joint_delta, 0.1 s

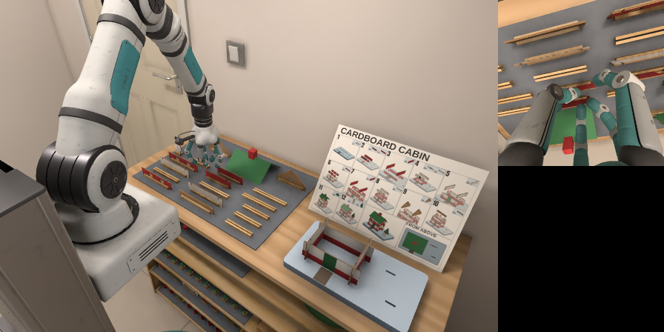R joints -17 39 106 1 34 -3, 551 155 909, -1 1 -100, 94 33 0, 19, tips 0 -16 146, 41 -13 147, 11 15 147, -10 15 147, -41 -13 147. Torso joints 760. Base. Camera -161 -499 1577, 67 45 -59, 55 -84 -1

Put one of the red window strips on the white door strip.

R448536440499524628501t500500500i500500500m501500499r500500499l500500500 B500500500
